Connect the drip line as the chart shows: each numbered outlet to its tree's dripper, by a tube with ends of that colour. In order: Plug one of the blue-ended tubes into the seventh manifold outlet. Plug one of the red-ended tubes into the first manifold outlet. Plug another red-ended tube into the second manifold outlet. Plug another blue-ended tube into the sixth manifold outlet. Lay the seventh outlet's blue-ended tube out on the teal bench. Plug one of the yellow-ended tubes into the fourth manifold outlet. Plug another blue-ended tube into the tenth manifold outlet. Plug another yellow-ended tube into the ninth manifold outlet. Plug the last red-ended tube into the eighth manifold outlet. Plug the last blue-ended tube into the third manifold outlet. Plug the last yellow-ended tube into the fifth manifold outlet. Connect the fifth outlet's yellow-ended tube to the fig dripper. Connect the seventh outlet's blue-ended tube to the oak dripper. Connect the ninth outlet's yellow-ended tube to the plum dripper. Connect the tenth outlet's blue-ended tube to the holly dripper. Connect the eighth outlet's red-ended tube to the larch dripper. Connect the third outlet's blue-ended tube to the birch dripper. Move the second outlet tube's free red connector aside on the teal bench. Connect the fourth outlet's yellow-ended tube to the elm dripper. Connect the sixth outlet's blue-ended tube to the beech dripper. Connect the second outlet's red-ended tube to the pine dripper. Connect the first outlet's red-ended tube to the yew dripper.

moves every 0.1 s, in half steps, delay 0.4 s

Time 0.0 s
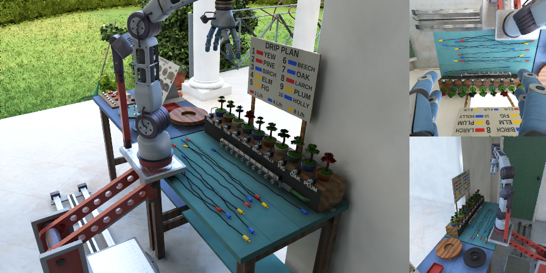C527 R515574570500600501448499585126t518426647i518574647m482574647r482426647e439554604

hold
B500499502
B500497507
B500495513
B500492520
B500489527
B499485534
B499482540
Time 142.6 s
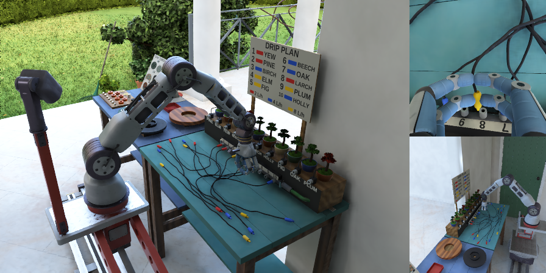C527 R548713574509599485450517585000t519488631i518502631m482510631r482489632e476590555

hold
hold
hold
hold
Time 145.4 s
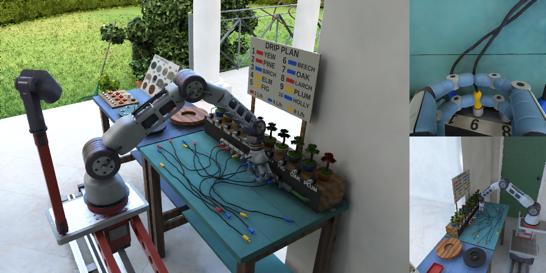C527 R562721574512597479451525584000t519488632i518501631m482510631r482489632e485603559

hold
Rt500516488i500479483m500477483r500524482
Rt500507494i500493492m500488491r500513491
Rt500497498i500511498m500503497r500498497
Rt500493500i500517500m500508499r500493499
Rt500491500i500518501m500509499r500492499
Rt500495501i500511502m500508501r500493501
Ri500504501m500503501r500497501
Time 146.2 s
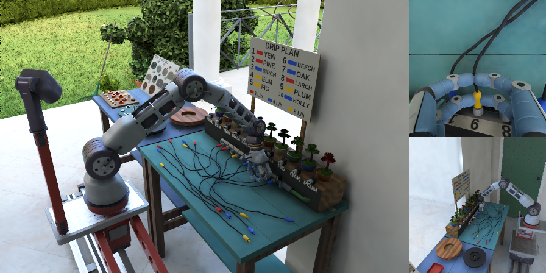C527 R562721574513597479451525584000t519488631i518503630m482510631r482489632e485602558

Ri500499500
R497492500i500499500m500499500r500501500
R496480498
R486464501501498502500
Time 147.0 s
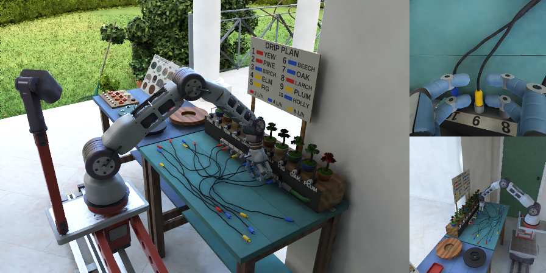C527 R561718573513597479451524584022t519481631i518519631m482519631r482481631e484601558

R419504559505464506500
R418506558506464508500
R419506559506464508500
R417506559506464508500
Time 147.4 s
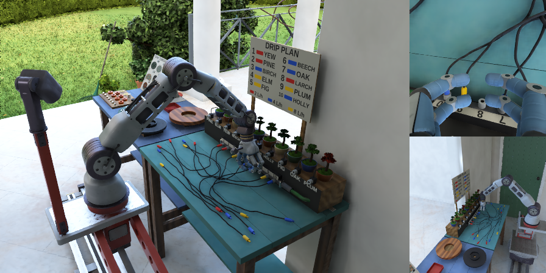C527 R549711580513598485438520576022t519481631i518519631m482519631r482482631e476591558

R418506560504464509500
R419506559504464509500
R419504559504464509500
R419504559504464509500
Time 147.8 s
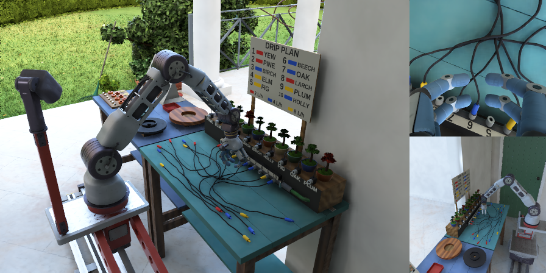C527 R532712593512599492420515558022t519481631i518519631m482519631r482482631e467585562

R419506559503464510500
R419506559503464510500
R419506559503462510500
R419506562502462509500
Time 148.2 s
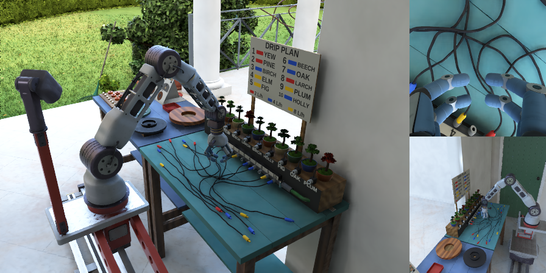C527 R515713606507600497406508534022t519481631i518519631m482519631r482482631e460582567

R419506562500464510500
R419506559500464510500
R419506559500464510500
R418506560498464511500
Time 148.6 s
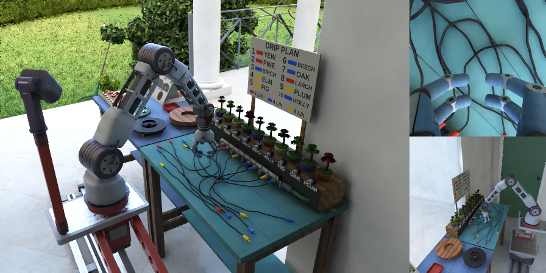C527 R497714619501600500400501508022t519481631i518519631m482519631r482482631e453581573

R418506560497464510500
R421506561497464510500
R421506561497464510500
R419506562497464510500
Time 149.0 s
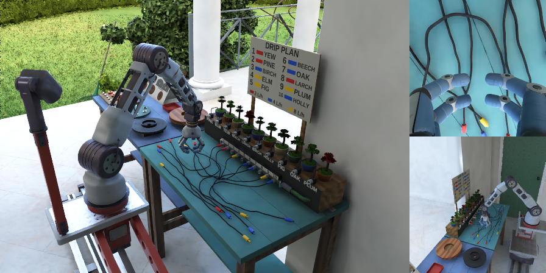C527 R480716632494600499402494481022t519481631i518519631m482519631r482482631e446583581

R418504560496464508500
R421506558496466508500
R426506555496468508500
R440506544495474506500
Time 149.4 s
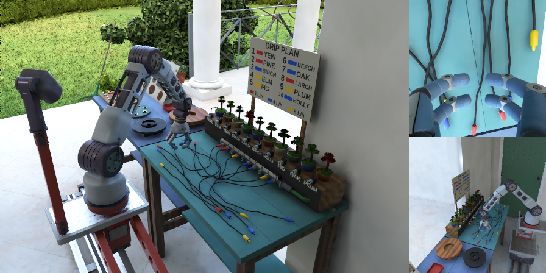C527 R463717645489599494411487456022t519481631i518519631m482519631r482482631e439586590

R460504530497482502500
R480500517500490503500
R492500506
hold
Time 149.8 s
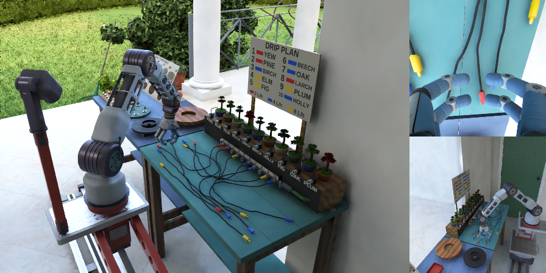C527 R447718657486598487426481436022t519481631i518519631m482519631r482482631e432592599

hold
hold
R499510498
R498522497500498500500
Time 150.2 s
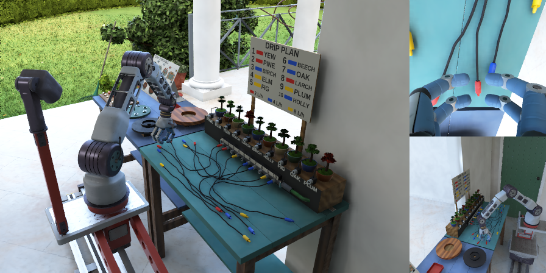C527 R443718660485598485430479432022t519481631i518519631m482519631r482482631e429594602

R495534496
R495538496500498500500
R495536496500498500500
R496528495500498500500
R498514497
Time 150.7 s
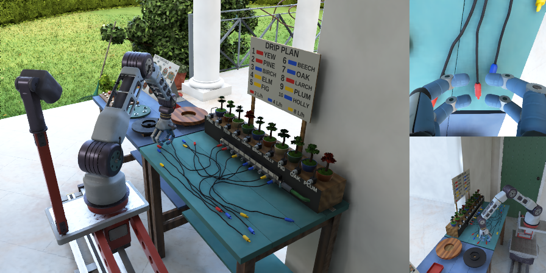C527 R442721660485598485431479431022t519481631i518519631m482519631r482482631e429595603

hold
hold
Rr500499501
Rt500502501i500496500m500497500r500503501
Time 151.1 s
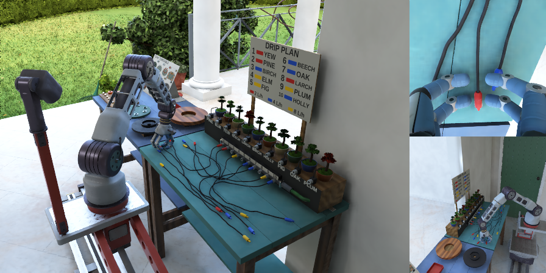C527 R441728659485598485431479430021t519482630i518519631m482519631r482482630e429599606

Rt500504501i500495500m500495500r500505501
Ri500495500m500495500r500505500
Rt500503500i500495500m500495500r500505500
Rt500503500i500495500m500495500r500505500
Ri500495500m500495500r500505500
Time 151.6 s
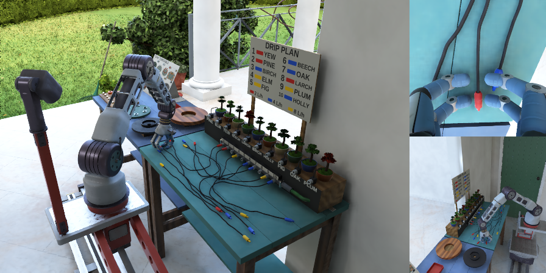C527 R441728659485598486431479430018t519483630i518517631m482517631r482483630e429599606

Rt500503501i500495500m500500499r500499500
Rt500504500i500495500m500501499
R500504500t500504500i500495500
Rt500504500i500495500
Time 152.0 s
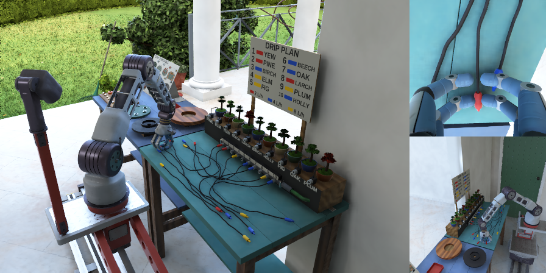C527 R441728659485598485431479430008t519487630i518511631m482513631r482489631e429599606

Rt500504500i500495500
Rt500505499i500494499
Rt500501499i500498499m500499500r500501500
Rt500507495i500489493m500490495r500510495
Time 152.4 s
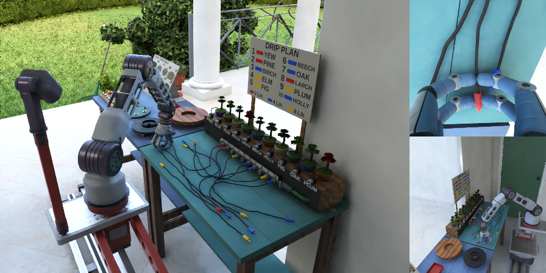C527 R441728659485598485432479430000t519491631i518507631m482514631r482488630e429599606

Rt500512490i500480485m500482489r500518489
Rt500516487i500475480m500477484r500523484
R501498502m500478485
R502486503i500476481
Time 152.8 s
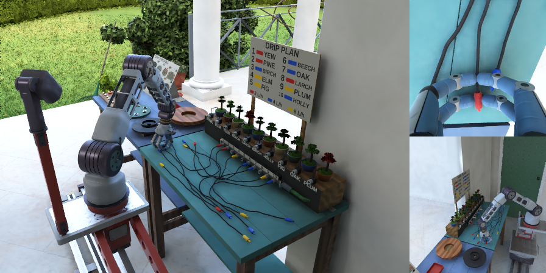C527 R441728659485598485432479430000t519492632i518507632m482513630r482488630e429599606

R509470506502504499500
R519454506504514495500
R525454504505524494500
R527466503507530492500
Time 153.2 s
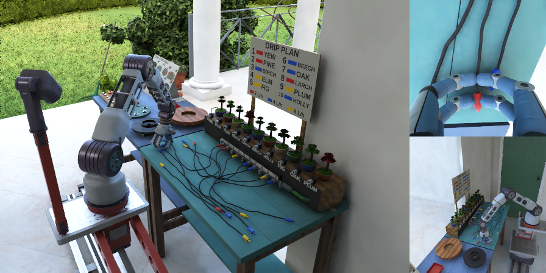C527 R441727659485598485432479430000t519492631i518506631m482511629r482489630e429599606

R530478503507534492500
R530480503507534490500
R530480500504534489500
R528478501504536489500
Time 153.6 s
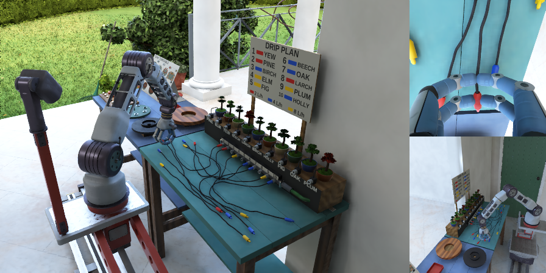C527 R445719660487599490423483439000t519493631i518506631m482511629r482488630e430594602

R533480501504536489500
R536482496503536490500
R543484488502536493500
R549486482502536493500
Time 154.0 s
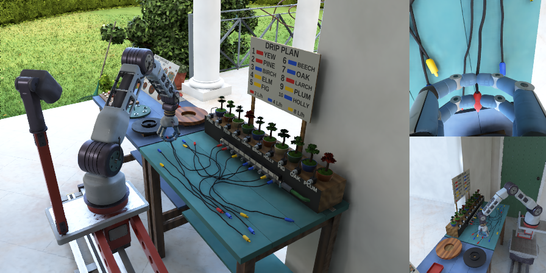C527 R452715661492600496409492460000t519493631i518506631m482511629r482488630e431590598

R555490474501536494500
R562492469500536497500
R567492463500536500500
R568492460500536500500
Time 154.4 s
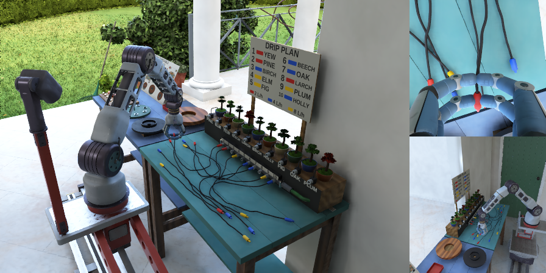C527 R460711659498600500401498485000t519492631i518506631m482511629r482488630e432587594

R569492459500536500500
R570494461499538498500
R572494459499538498500
R571496455500536500500
